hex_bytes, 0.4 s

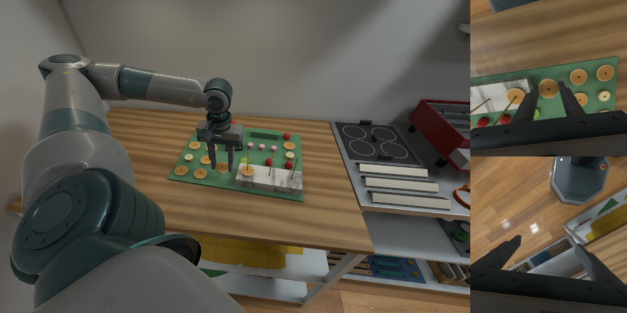R 464 341 20, 0 100 0, -68 0 73, 128. L -44 505 474, 0 100 0, -98 0 21, 47. Base. Head 47 44. Camera 579, 0 70 72, 100 0 0

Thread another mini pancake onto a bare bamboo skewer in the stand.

8008008008008008000007D46143E0800800800A5F800800800800800
